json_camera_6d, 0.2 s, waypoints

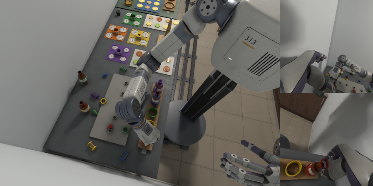R 43 192 702, -5 45 89, 80 56 -24, 16, tips 15 26 124, 15 69 125, 7 45 62, -10 43 56, -22 41 51. L 273 162 434, -60 -34 72, 80 -15 59, 96, tips 15 11 123, 21 -104 125, 4 -104 125, -13 -105 122, -28 -103 103. Base. Camera 860, 5 -45 -89
{"right": {"position": [0.043, 0.192, 0.702], "rotation": [0.603, -0.701, 0.381, 0.797, 0.556, -0.238], "gripper": 0.016, "thumb": [0.015, 0.026, 0.124], "index": [0.015, 0.069, 0.125], "middle": [0.007, 0.045, 0.062], "ring": [-0.010, 0.043, 0.056], "little": [-0.022, 0.041, 0.051]}, "left": {"position": [0.273, 0.162, 0.434], "rotation": [0.091, -0.927, -0.365, 0.795, -0.153, 0.586], "gripper": 0.096, "thumb": [0.015, 0.011, 0.123], "index": [0.021, -0.104, 0.125], "middle": [0.004, -0.104, 0.125], "ring": [-0.013, -0.105, 0.122], "little": [-0.028, -0.103, 0.103]}, "base": [0.000, 0.000, 0.000]}

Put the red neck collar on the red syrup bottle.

{"right": {"position": [0.042, 0.195, 0.709], "rotation": [0.603, -0.700, 0.382, 0.796, 0.556, -0.238], "gripper": 0.000, "thumb": [0.016, 0.038, 0.122], "index": [0.017, 0.056, 0.122], "middle": [0.007, 0.045, 0.062], "ring": [-0.010, 0.044, 0.055], "little": [-0.021, 0.041, 0.051]}, "left": {"position": [0.274, 0.162, 0.434], "rotation": [0.091, -0.926, -0.366, 0.796, -0.153, 0.586], "gripper": 0.096, "thumb": [0.015, 0.011, 0.123], "index": [0.021, -0.103, 0.125], "middle": [0.004, -0.105, 0.125], "ring": [-0.013, -0.105, 0.122], "little": [-0.028, -0.103, 0.103]}, "base": [0.000, 0.000, 0.000]}
